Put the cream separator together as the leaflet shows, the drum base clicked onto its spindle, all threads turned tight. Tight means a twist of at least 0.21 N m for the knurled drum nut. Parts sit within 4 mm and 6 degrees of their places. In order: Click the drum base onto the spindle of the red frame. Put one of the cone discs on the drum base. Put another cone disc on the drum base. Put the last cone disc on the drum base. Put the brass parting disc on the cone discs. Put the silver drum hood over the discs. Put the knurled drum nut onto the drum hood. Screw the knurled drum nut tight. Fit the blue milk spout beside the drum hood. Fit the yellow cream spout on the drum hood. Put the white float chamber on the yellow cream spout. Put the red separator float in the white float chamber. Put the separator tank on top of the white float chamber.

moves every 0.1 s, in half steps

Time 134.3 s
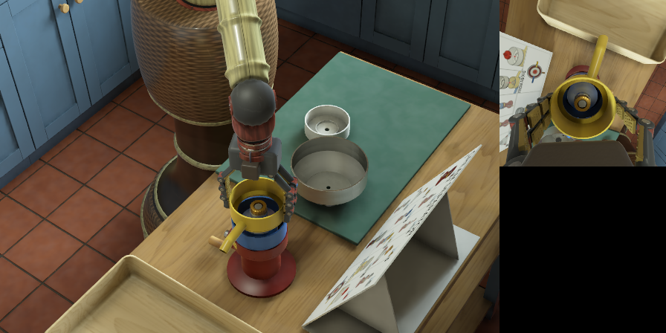C546 R492811525500600500403500525111e478695618

R501514503
R501510504
R499504504
R499502504500500500515
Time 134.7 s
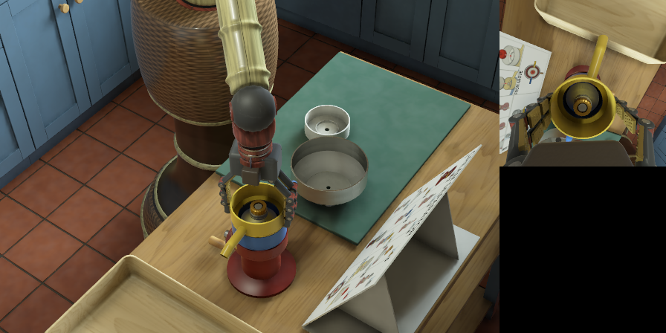C546 R492815525500600500403500525111e478697618

hold
hold
hold
hold
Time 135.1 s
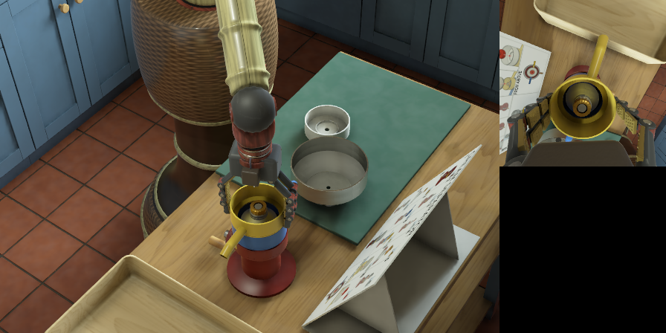C546 R492815525500600500403500525115e478697617

hold
hold
hold
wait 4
R501494504
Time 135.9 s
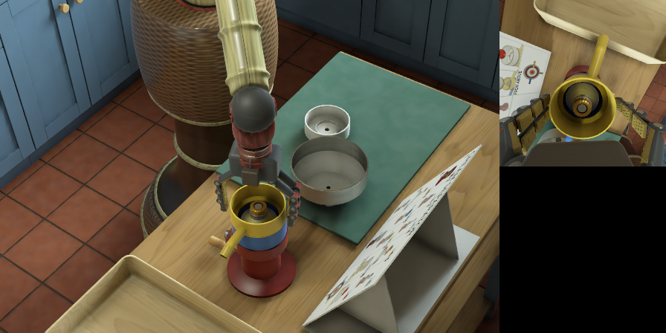C546 R492815525500600500403500525126e478697617

hold
hold
hold
R501478504
R501458504
